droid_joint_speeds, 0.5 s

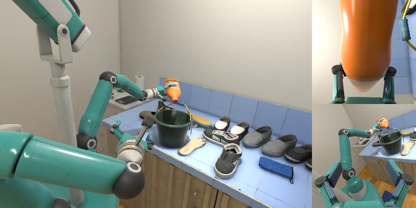R joints 5 -15 127 67 83 93, 292 -78 436, 4 100 -7, 90 -7 -42, 96. L joints 47 18 96 140 45 -86, 557 637 352, 92 37 9, -1 26 -97, 60. Torso joints 558. Camera 296 -619 744, 11 92 -37, 99 -10 5

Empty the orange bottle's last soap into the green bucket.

[0.00, 0.00, 0.00, 0.00, 0.00, 0.00, 0.00, -0.06, -0.18, 0.05, -0.41, -0.37, 1.00, 0.48, 0.000]
